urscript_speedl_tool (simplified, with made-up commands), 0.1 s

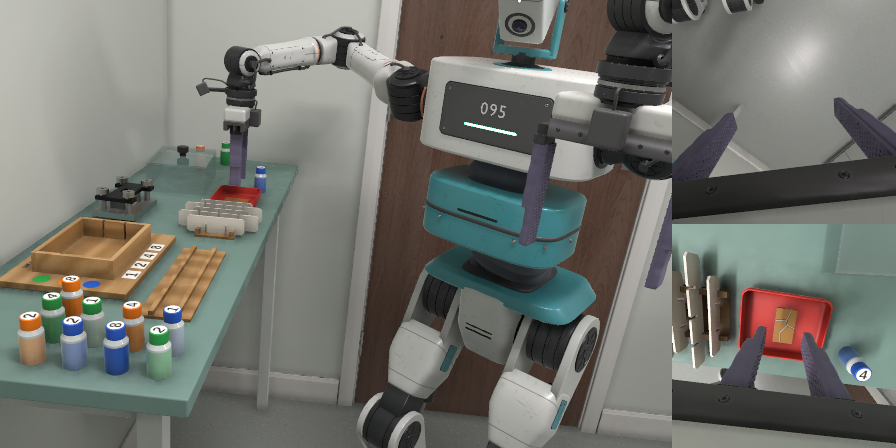R -193 389 1335, 0 100 0, 5 0 100, 46. L 298 228 603, 0 100 0, 74 0 -67, 128. Base. Camera 457, 3 34 94, 100 -9 0

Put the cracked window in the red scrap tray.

right: speedl(in_tool([-0.078, -0.037, -0.214, 0.00, 0.00, 0.00]), a=5)
right: rq_move(163)
left: speedl(in_tool([0.000, 0.000, 0.000, 0.00, 0.00, 0.00]), a=5)
left: rq_move(0)
set_base([0.000, 0.000, 0.00])
